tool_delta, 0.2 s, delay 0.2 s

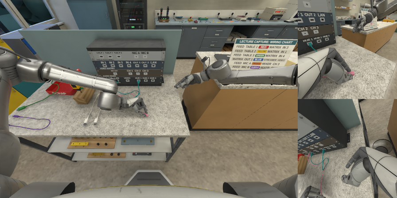R 180 416 481, -85 43 -31, 0 59 81, 14, tips 15 29 134, 16 73 135, 7 47 80, -11 43 71. L -24 500 335, 51 82 -24, -42 0 -91, 1, tips 16 -36 135, 18 -58 136, 7 -48 68, -11 -46 60. Base. Head 0 48. Camera 1413, 0 75 67, 100 0 0

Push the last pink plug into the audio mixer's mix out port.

R501498501500500500499t500500500i500500500m500500500r500500500 L478473413534499450499t507465485i506532483m500500500r500500500 B500500500 E500499
